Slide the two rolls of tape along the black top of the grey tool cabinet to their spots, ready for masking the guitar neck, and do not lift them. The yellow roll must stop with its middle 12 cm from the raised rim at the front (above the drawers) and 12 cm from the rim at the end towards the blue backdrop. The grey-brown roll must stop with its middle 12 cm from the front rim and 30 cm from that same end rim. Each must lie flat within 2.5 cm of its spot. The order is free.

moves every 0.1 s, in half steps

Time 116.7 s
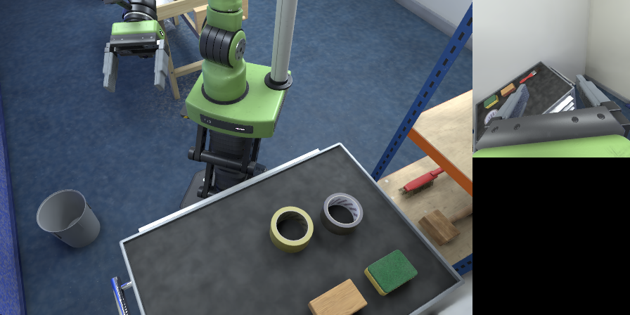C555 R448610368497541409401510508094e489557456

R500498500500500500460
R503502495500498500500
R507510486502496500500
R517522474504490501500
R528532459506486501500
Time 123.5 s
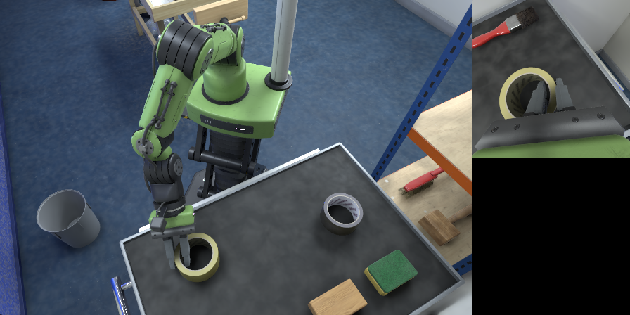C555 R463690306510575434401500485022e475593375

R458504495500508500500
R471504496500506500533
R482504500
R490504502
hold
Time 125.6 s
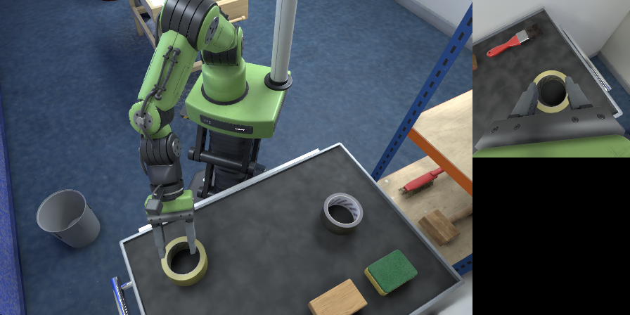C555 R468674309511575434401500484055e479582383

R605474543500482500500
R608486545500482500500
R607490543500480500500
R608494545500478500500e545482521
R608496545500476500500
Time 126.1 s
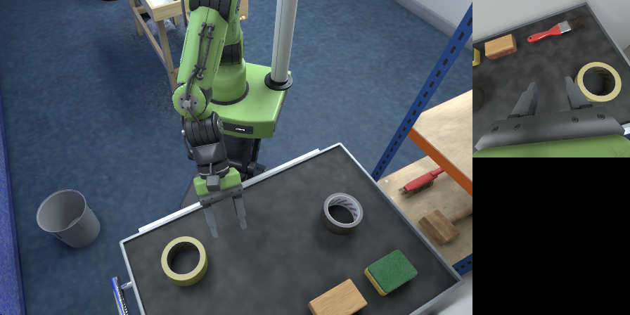C555 R496671321522575437406500467055e490574390

R608498547500476500500
R608502547500476498500
R608502547500476498500
R606504545500476500500
R606506545500474500500
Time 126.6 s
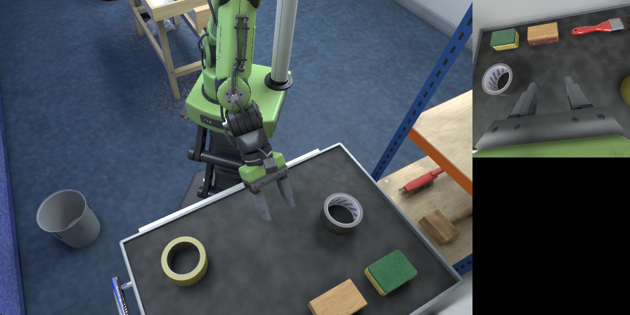C555 R522672331534574442414500449055e500572395

R608508547500474500500
R608508547500474498500
R606510547500476500500
R604510545500476500500
R599512544500476500500
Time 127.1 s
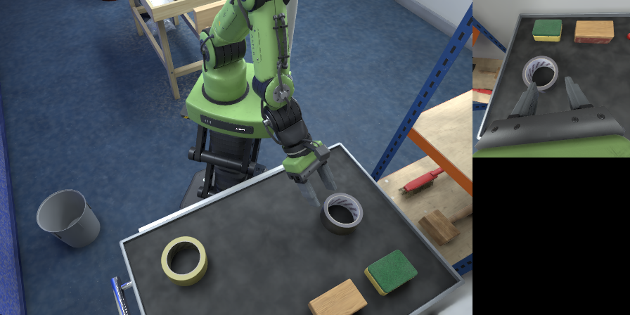C555 R550675343546575452428500431055e511573397

R582510538500480498500
R566508531500486498500
R546506523500490500500e532510505
R530504516500492500500
R514500509
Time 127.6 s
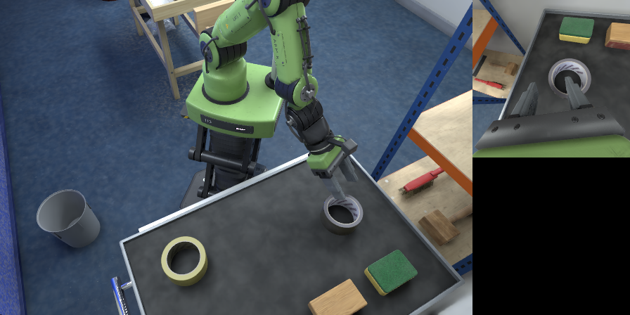C555 R566678350552574458437500422055e520576398

hold
hold
hold
R507502496
R516508488
R523522485
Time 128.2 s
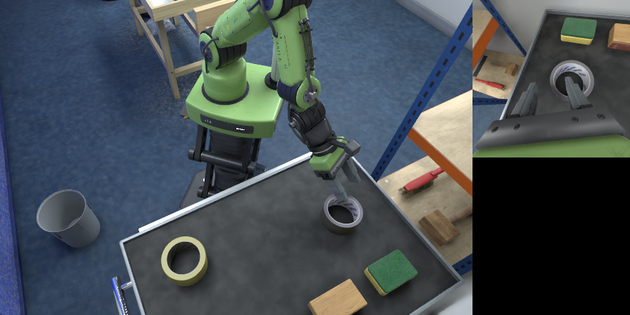C555 R569679349552574458438500422055e521577397

R521534485
R514538491
R503536497500500500460
R498530502500500500460
R498520502498500498460
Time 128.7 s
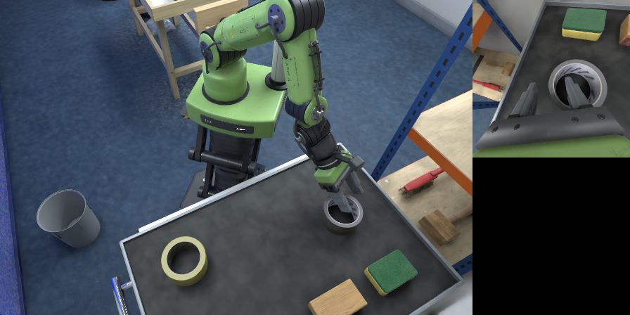C555 R572689346552575459438500422055e526585391

R498508502
R498502502500500500460
R499500504502500500471
R499500504500500500500
hold
